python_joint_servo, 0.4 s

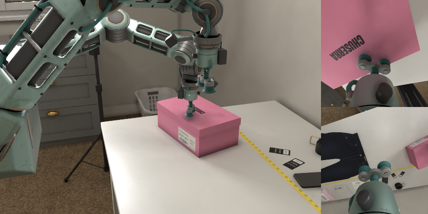R joints 141 6 43 78 64 -58 -26, 571 -130 377, 0 0 -100, 0 100 0, 40. L joints 109 15 44 61 62 -35 108, 663 246 133, 0 0 -100, -50 -87 0, 40. Torso joints 628. Camera 269 -880 672, 22 89 -39, 97 -25 -2
right.servo_j([2.468, 0.098, 0.757, 1.363, 1.123, -1.006, -0.457])
right.gripper.move(0.040)
left.servo_j([1.902, 0.264, 0.776, 1.073, 1.077, -0.607, 1.883])
left.gripper.move(0.040)
torso.move(0.628)

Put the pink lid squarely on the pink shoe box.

right.servo_j([2.469, 0.098, 0.758, 1.364, 1.124, -1.005, -0.456])
left.servo_j([2.050, 0.369, 0.844, 1.322, 1.152, -0.564, 1.959])
